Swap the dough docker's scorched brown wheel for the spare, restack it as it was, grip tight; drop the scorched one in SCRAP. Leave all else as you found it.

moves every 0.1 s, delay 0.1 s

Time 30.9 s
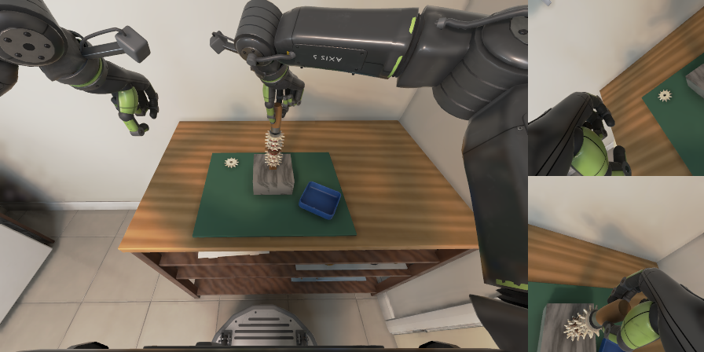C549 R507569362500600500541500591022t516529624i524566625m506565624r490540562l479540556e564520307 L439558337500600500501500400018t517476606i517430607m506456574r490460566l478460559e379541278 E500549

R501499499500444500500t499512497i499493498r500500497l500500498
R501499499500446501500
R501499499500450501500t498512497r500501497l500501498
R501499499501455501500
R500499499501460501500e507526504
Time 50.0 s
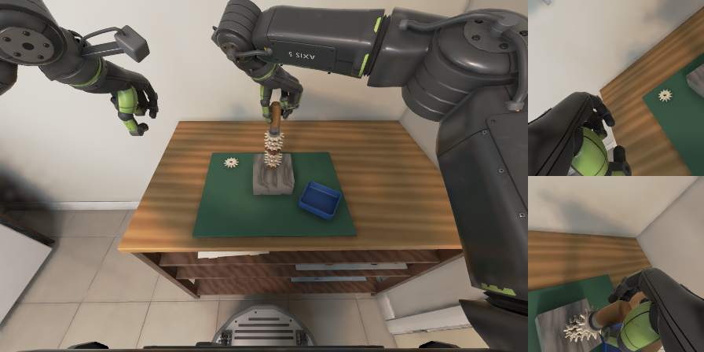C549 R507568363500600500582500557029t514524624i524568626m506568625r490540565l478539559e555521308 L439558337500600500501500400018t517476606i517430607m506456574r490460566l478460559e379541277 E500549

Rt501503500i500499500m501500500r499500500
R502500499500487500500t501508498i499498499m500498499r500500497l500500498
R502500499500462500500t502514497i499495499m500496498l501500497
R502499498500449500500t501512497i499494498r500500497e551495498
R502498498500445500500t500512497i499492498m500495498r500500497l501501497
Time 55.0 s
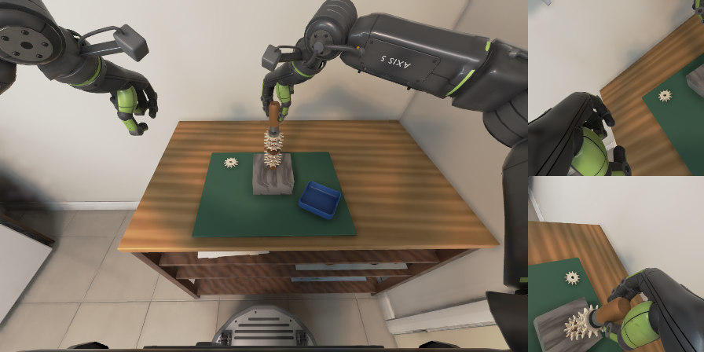C549 R507568362500600500439500579020t515530624i524567625m506563624r490543556l478542551e586529304 L439558337500600500501500400018t517476606i517430607m506456574r490460566l478460559e379541277 E500549

R501500499500482500500t502513497i498489497m500496499e499522506
R501500498500492500500t502512497
Rt502514496
R501500498i499489497m500495498
Rt502513496i499490497m500496498
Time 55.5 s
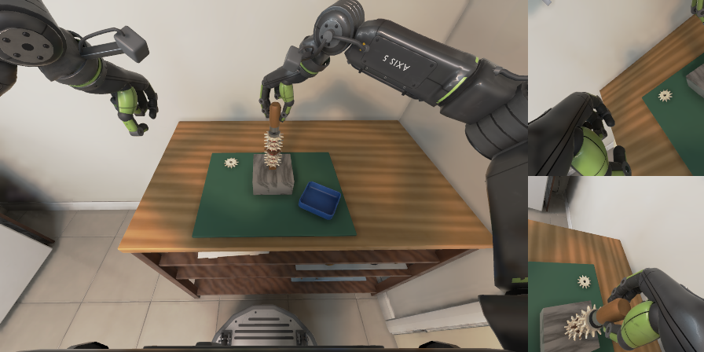C549 R507568362500600500423500564021t515529624i523567625m506563624r490543556l478542551e587537305 L439558336500600500501500400018t517476606i517430607m506456574r490460566l478460559e379541277 E500549

R501500499500502500500t501506499i499496499m500498500
R501500499500504500500t500499500i500501500m500501500 L501499499
R501500498500517500500t500498500i500503500m500503500
R501500498500535499500t500496500i500505500m500505500
R501498498500546500500t501494500i500505500m500506501r500499502l500499501
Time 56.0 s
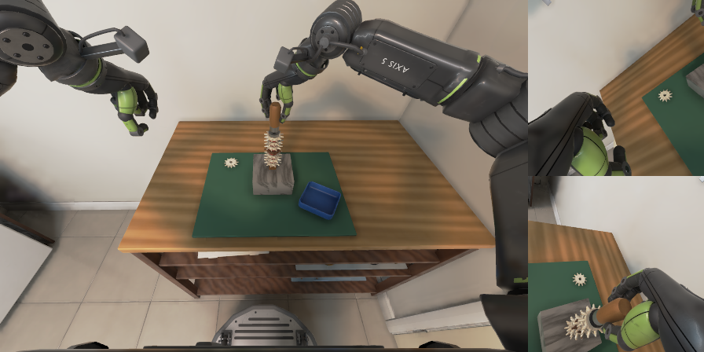C549 R507569362500600499437500577025t514527624i524569625m506566624r490543556l478542551e587535305 L439558336500600500501500400018t517476606i517430607m506456574r490460566l478460559e379541277 E500549

R500498499500550500500i500503500m500505501r500500504l501498505
R500498500500552500500i500499500r500499504l500499504
R500498500500555500500i500499500m501501500r500497504l501498504
R500499499500556500500i500499500r500497504l501498503
R500499499500556500500l501499503
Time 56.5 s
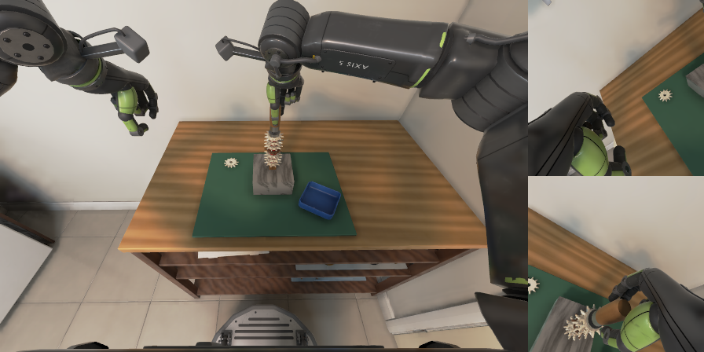C549 R507569362500600499528501596035t515522624i524572625m506571625r490540562l478539556e574524307 L439558337500600500501500400018t517476606i517430607m506456574r490460566l478460559e379541277 E500549

R501499499500555500500t500510500i500491500m500495500r500500504l500500503e444491502
R501499498500555500500i500490500e441491498
R501497498500547500500t500499500i500494500m500495500e451505500
R500498498500525500500i500499500m500495500
R502500499500507500500t501503499i499497499m500499500
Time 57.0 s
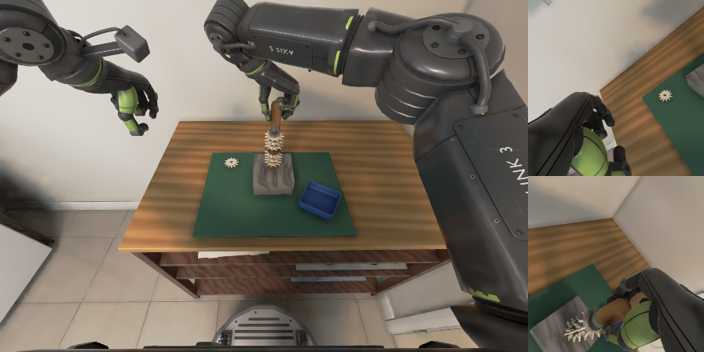C549 R507568362500600500594500534026t515525625i524566626m506566625r490540566l478539560e547522308 L439558337500600500501500400018t517476606i517430607m506456574r490460566l478460559e379541278 E500549

Rt501514497i499493498m500497498r500501498l500501499
R502499498500500500500t502522495i498489497m500494497r500500497l501500497
Rt502524493i498487496m499491496r500500497l501501497
R500499499500492500500i498486496r500500497
R501499500500474500500t503522493r500500497l501500498e522487497
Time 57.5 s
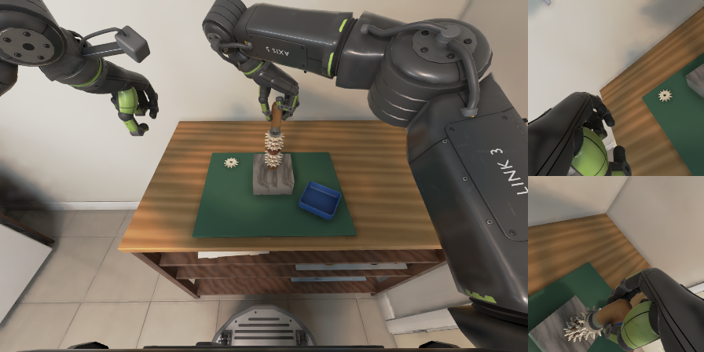C549 R507569362500600500594500534021t514528624i524565626m506564624r490540563l479540557e545523308 L439558336500600500501500400018t517476606i517430607m506456574r490460566l478460559e379541277 E500549

R502499499500460500500r500500497l500500498
R503499498500454500500r500500497l500500498
R502499499500508500500t499523492i498485495m501494498r500501497l500500498
Rt495523493m501496499l500501498
hold
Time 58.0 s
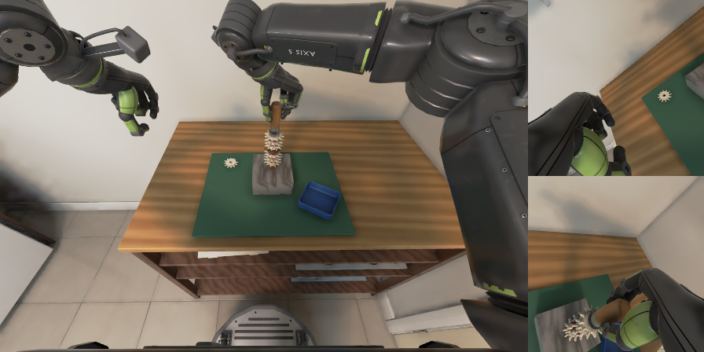C549 R507569363500600500581500558020t518528624i525565626m506562624r490540559l479540553e554519307 L439558337500600500501500400018t517476606i517430607m506456574r490460566l478460559e378541278 E500549

R501499499r500501498l500501498 L500499499
Rt501522492m500493497
Rt501517495i498489497m500495498
Rt500506499i499496499m500498500r500500501l500500501
Rt500499500i500501500m500501500
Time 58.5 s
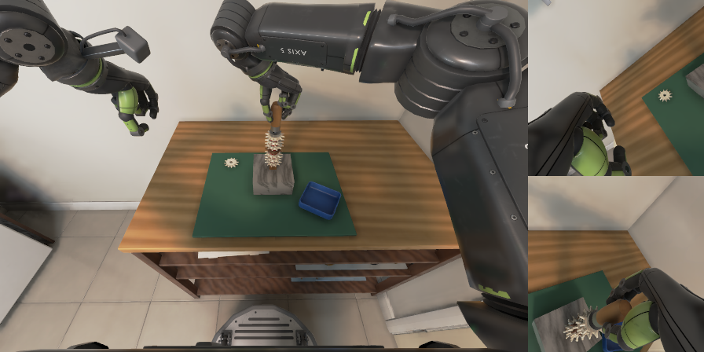C549 R507569362500600500583500556021t515528624i525564626m506563624r490541556l478541551e551519307 L439558337500600500501500400018t517476606i517430607m506456574r490460566l478460559e379541278 E500549

Rt499497500i500503500m500503500
Rt500496500i500505500m500505500
Rt500493499i499509499m500510500r500499504l501498502
Rt500495500i499506500m500507501l501498503
Rt500498500i499503500m500503501l500499502
